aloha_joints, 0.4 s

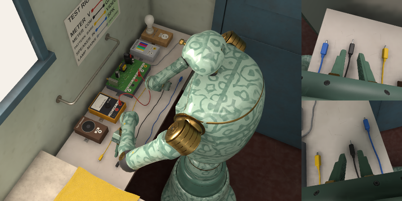R joints 36 29 -74 83 69 -133 16, 369 -295 47, -1 -65 -76, -100 2 -1, 26. L joints 42 19 -81 78 76 -134 23, 374 216 48, 0 61 -79, 100 0 0, 26. Torso joints 437. Base. Camera -170 820 1684, 28 -49 -82, -89 -46 -3
[0.728, 0.337, -1.417, 1.364, 1.331, -2.337, 0.395, 0.23, 0.634, 0.501, -1.297, 1.445, 1.202, -2.314, 0.281, 0.23, 0.437, 0.000, 0.000, 0.000]

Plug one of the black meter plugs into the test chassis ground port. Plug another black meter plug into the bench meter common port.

[0.709, 0.321, -1.461, 1.234, 1.197, -2.185, 0.285, 0.23, 0.626, 0.513, -1.338, 1.341, 1.066, -2.089, 0.141, 0.23, 0.437, 0.000, 0.000, 0.000]
